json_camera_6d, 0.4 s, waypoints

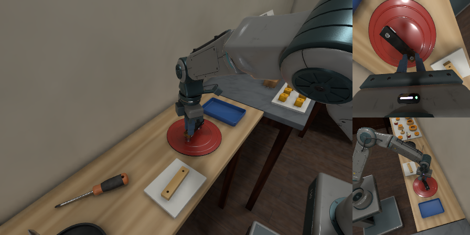R 46 40 653, 2 78 63, 29 60 -75, 21. Base. Camera 507, -2 -78 -63
{"arm": {"position": [0.046, 0.040, 0.653], "rotation": [0.957, -0.197, 0.215, 0.291, 0.598, -0.747], "gripper": 0.021}, "base": [0.000, 0.000, 0.000]}

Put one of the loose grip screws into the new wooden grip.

{"arm": {"position": [0.045, 0.041, 0.653], "rotation": [0.955, -0.200, 0.219, 0.296, 0.597, -0.746], "gripper": 0.000}, "base": [0.000, 0.000, 0.000]}
